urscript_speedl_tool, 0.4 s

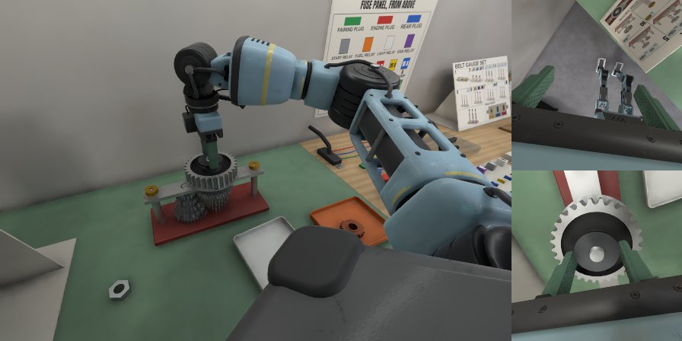R -111 310 491, 0 100 1, 40 1 -92, 59. L -415 95 -107, 0 100 0, 59 0 81, 110. Base. Head -54 36. Camera 493, 0 58 81, 100 0 0

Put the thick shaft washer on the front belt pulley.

speedl(in_tool([0.000, 0.000, 0.025, 0.00, 0.00, 0.00]), a=5) # right
rq_move(142) # right
speedl(in_tool([0.000, 0.000, 0.000, 0.00, 0.00, 0.00]), a=5) # left
rq_move(0) # left
set_base([0.000, 0.000, 0.000])
set_head([0.00, 0.00])
